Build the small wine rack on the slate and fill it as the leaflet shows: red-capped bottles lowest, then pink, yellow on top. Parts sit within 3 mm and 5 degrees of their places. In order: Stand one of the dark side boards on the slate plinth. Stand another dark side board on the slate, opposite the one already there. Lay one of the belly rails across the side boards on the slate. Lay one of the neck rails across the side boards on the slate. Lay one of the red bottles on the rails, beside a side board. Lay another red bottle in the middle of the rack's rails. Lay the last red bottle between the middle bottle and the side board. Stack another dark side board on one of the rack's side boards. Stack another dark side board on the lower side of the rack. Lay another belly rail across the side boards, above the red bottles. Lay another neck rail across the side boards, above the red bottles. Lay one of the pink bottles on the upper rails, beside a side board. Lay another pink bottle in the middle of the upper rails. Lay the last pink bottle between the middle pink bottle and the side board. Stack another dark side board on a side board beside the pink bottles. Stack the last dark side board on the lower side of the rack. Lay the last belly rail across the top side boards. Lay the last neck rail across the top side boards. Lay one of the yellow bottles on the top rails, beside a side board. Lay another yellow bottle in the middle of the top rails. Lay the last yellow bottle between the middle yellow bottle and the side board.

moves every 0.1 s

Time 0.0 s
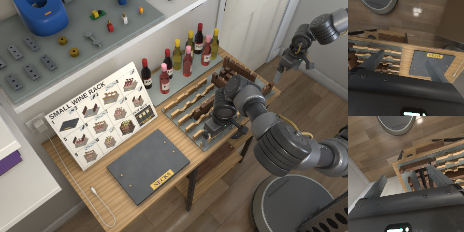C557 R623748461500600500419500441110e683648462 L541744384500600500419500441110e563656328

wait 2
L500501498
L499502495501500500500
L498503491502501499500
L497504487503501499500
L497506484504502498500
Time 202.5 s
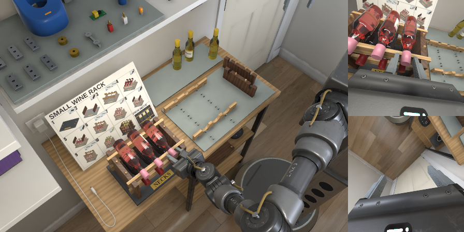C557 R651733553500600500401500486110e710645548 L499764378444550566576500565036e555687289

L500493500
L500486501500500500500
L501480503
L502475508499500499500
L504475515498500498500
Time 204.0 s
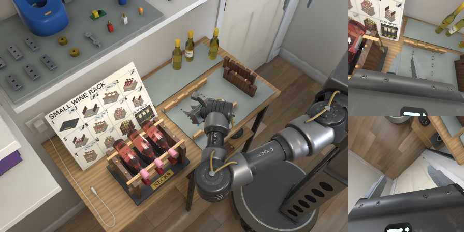C557 R651733553500600500401500486110e710645548 L518755425454570554575498566028e526701330

L529512549492499493500e470480599
L531512547492499494500e481466600
L533512545492499494500e491461596
L535511544492499493500e503459592
L536511544492499493500e514459588
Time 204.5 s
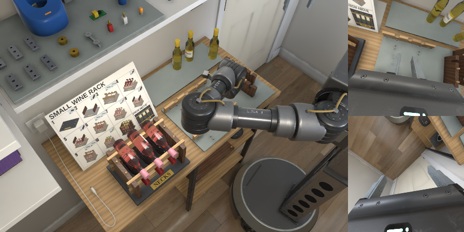C557 R651733553500600500401500486110e710645548 L535761449462581544574499567028e519687379

L538511542493499493500e522462582
L540510541493499493500e528471575
L541510540493499493500e529487565
L543512538493499493500e531498559
L545511537493499493500e534494554
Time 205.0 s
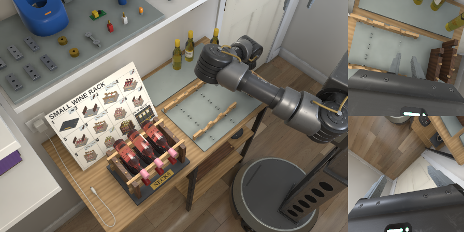C557 R652733553500600500401500486110e710645548 L555767469470590532572499569028e534675415

L546510535493499493500e537496551
L546510533494499494500e536503545
L543512530495499494500
L538514525495500495500
L529515518496500496500
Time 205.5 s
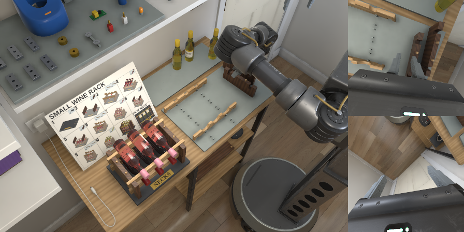C557 R652733553500600500401500486110e710645548 L577773485479595521571500571028e551678436

L521514512497500497500
L512511506
L506506503
L502503501
hold
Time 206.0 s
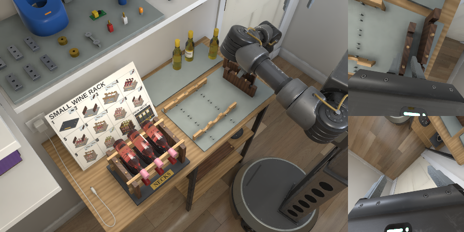C557 R651733553500600500401500486110e710645548 L584778488481597518571500571028e557682441

L500500500
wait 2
L500502500
L500506500
L500513499
L500519499
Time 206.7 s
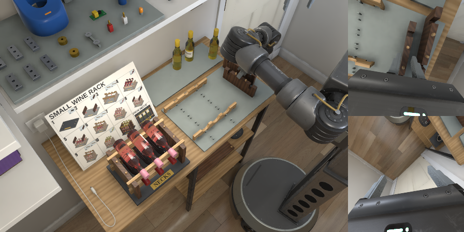C557 R652733553500600500401500486110e710645548 L584779488481597518571500571028e557684441

L500523499500500499500
L500522500
L500516500
L501510500
hold
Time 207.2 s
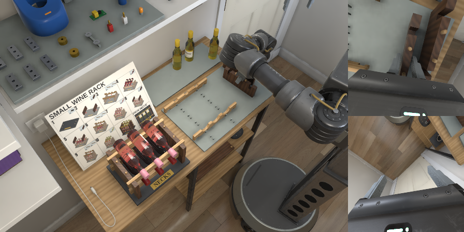C557 R651733553500600500401500486110e710645548 L584789488482597518571500571028e557691441

hold
hold
L499500500500500500472
hold
L500500499
